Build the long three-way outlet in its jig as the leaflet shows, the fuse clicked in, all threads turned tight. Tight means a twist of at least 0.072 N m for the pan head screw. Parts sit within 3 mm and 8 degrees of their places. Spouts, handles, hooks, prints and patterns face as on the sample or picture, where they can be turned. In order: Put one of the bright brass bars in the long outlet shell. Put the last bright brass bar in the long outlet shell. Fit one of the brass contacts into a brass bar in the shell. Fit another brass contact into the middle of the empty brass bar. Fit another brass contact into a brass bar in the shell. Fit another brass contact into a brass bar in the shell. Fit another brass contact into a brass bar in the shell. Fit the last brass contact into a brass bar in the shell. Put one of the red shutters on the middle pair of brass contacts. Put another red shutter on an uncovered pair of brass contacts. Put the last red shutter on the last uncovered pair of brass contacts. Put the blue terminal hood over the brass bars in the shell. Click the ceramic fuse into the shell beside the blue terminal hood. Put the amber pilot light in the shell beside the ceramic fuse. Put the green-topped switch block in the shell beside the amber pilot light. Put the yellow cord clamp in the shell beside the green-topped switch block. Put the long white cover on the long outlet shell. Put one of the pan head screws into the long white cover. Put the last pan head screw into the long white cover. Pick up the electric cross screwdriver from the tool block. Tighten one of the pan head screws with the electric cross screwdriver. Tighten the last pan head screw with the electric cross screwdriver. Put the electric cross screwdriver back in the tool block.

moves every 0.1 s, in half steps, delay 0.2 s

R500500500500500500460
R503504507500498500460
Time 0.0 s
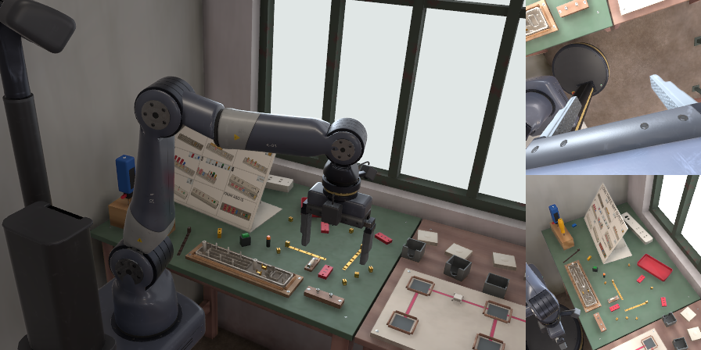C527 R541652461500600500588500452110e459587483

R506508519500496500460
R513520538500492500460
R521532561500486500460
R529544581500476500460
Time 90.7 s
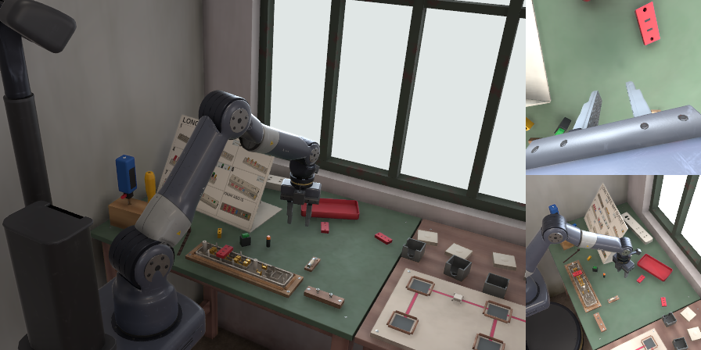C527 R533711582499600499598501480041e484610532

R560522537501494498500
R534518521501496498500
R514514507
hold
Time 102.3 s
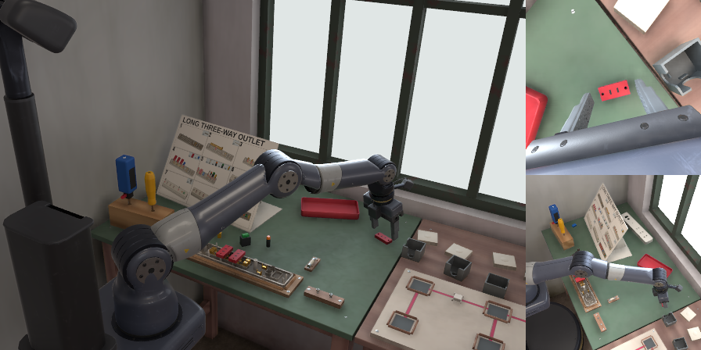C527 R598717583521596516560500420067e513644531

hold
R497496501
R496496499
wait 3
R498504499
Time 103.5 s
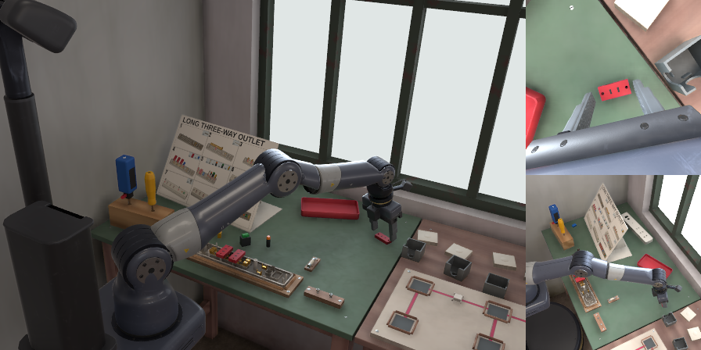C527 R598719583521596516560500420059e513644531

R498508499
hold
R498500499
R498498499500500500486
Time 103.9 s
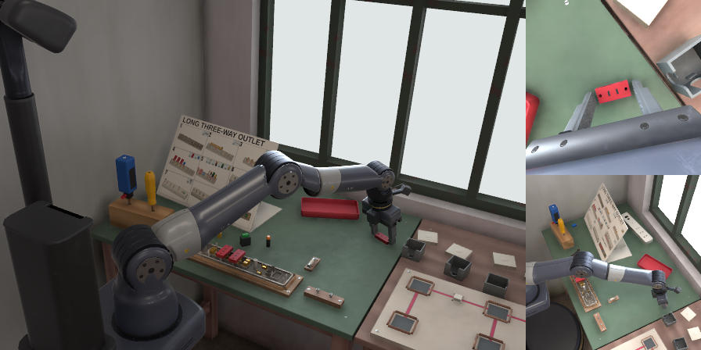C527 R598722583521596516560500420059e514645531

hold
hold
hold
hold
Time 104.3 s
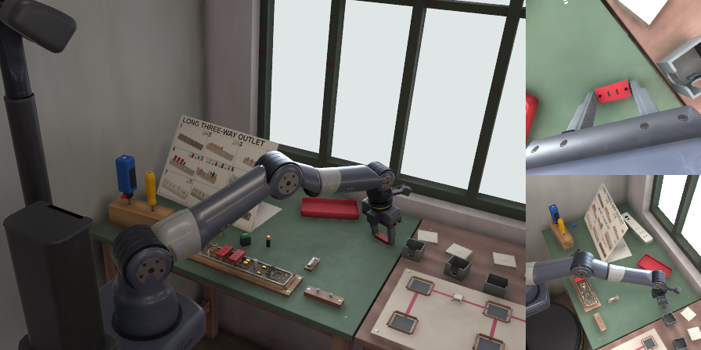C527 R598723583521596516560500420050e514645531

hold
R498490499
R494480498501502498500
R481468496501506498500
R461464493500508500500
R428464484500514500500
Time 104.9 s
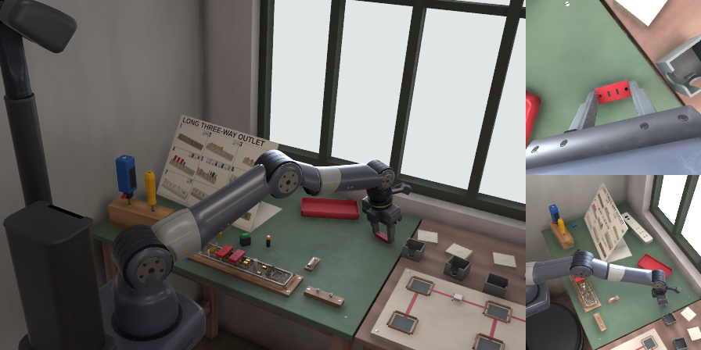C527 R597721583522596516560500420049e513643531

R399470477500520500500
R385478473499526502500
R382488474499528502500
R380490473499530502500
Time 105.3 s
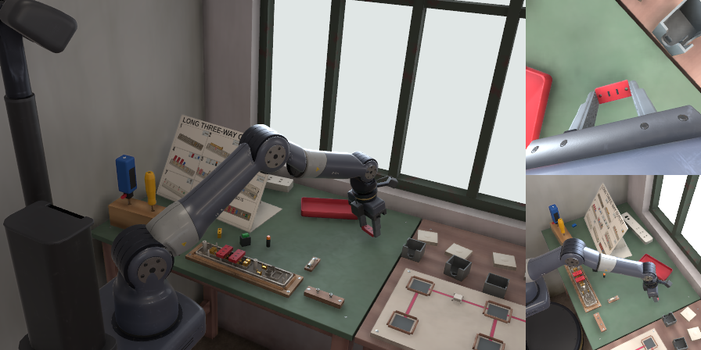C527 R583714580524596515551500414049e503624528

R380490473499532502500
R383492472499534502500
R381492471499536502500
R380490473502538501500
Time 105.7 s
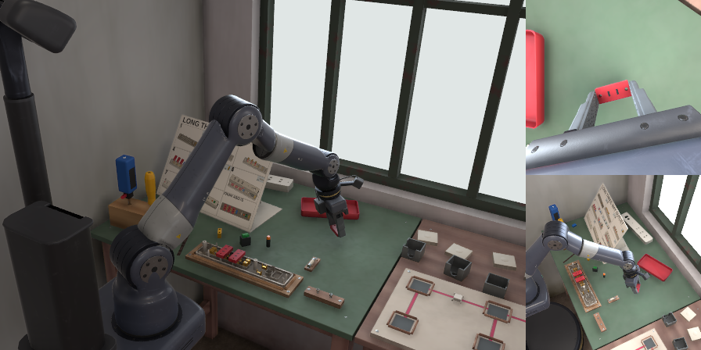C527 R558711574527596508531500405049e487607525

R382490474502538501500
R382490474499538502500
R383490472499536502500
R383492472499536502500
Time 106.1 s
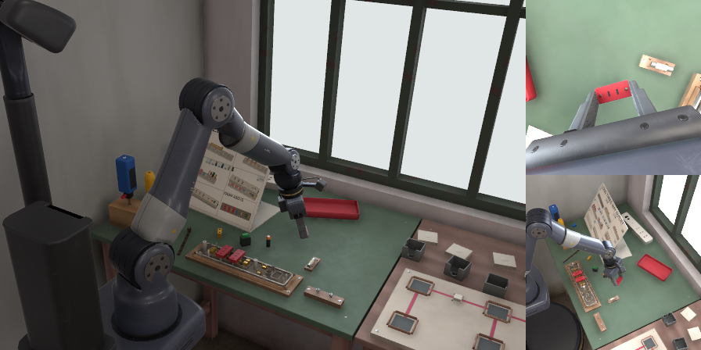C527 R533709568528596502503501400049e471597521

R383492472499536502500
R383490475499534502500
R382490474501532503500
R383494475501528503500
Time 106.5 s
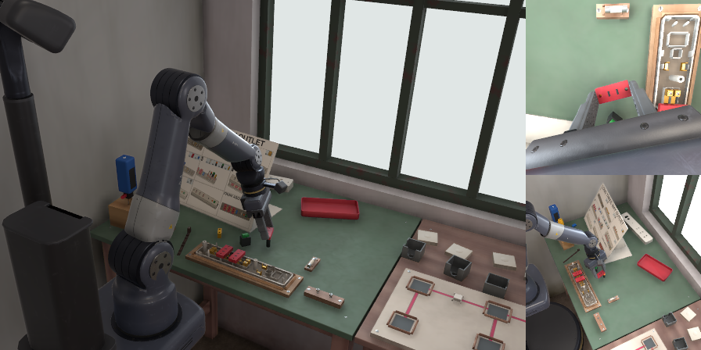C527 R508707563527596493477500403049e458591516

R388498476499524502500
R404506480499518502500
R430514485501512503500
R460516491501508503500
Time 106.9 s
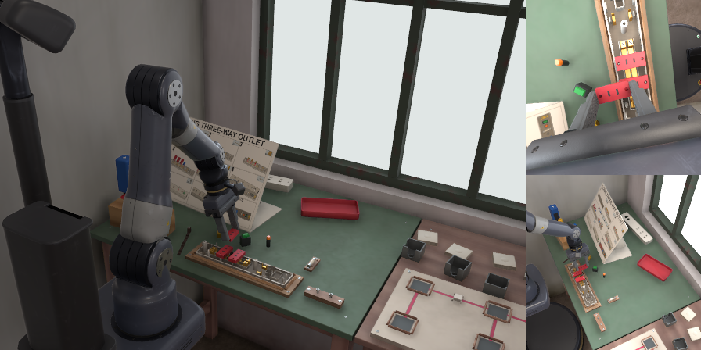C527 R485706558525596488459500409049e447587509

R485512497
R497506501500502500500
hold
hold
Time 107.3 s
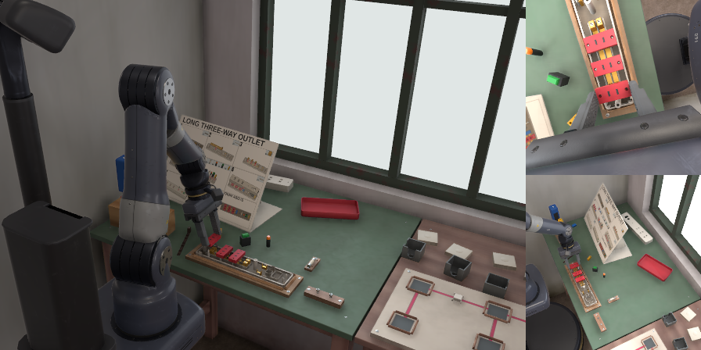C527 R472708555524596486451500413049e445587509

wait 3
R503500499
hold
R503500499
hold
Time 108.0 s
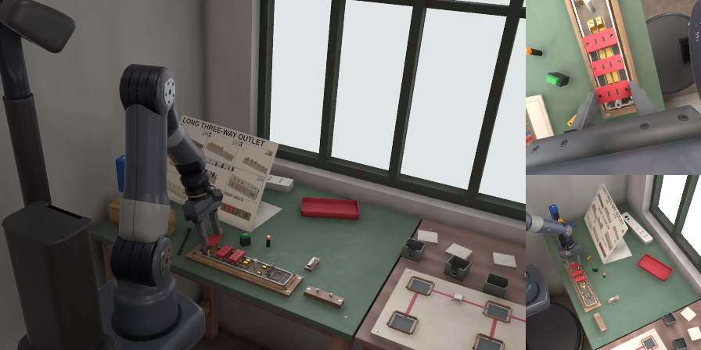C527 R472709555524596486451500413049e445587510

R501500498
hold
R501506498
R500514500
R498516499
R499516497
R501514498
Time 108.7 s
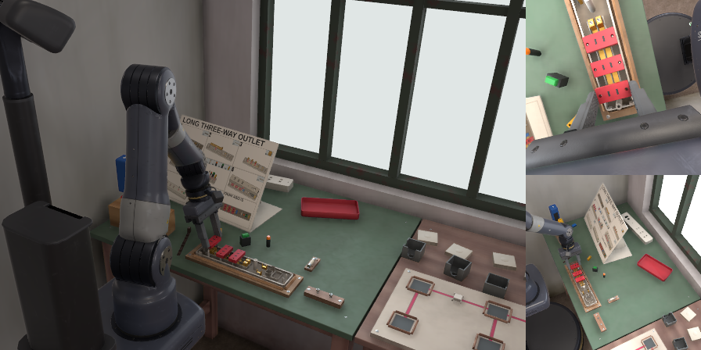C527 R472710555524596486451500413049e445588511

R501512498
R501508498
R500506500
hold
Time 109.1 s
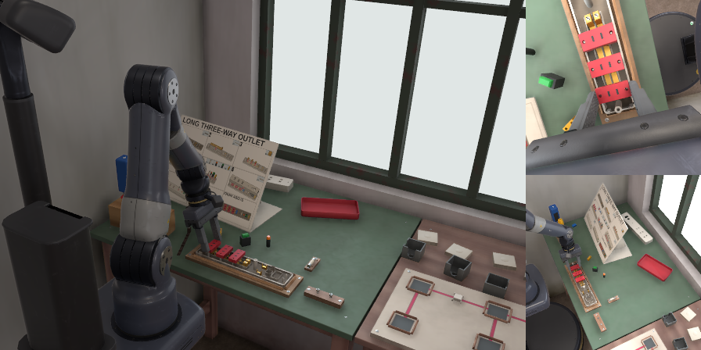C527 R472714555524596486451500413049e446588514

R501502498
hold
hold
R501502498500500500510
R501500498500500500505
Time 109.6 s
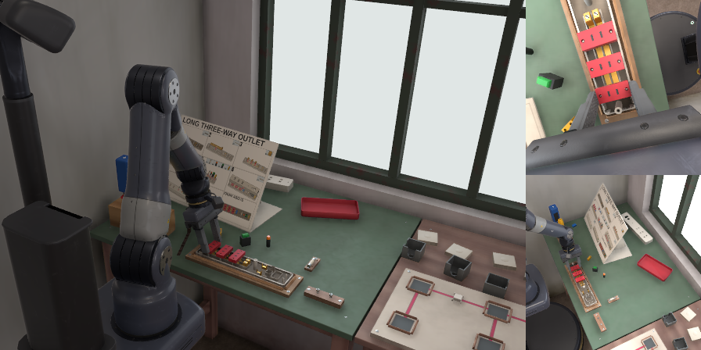C527 R472714555524596486451500413049e446589515

hold
hold
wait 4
R500488500
R500474500500498500500
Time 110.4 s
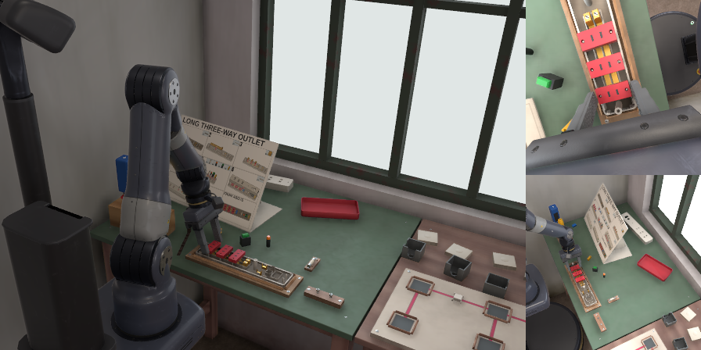C527 R472714555524596486451500413054e446589515

R498466510502488501500
R497464529501474503491
R492472560501456503500
R486482583501438506500
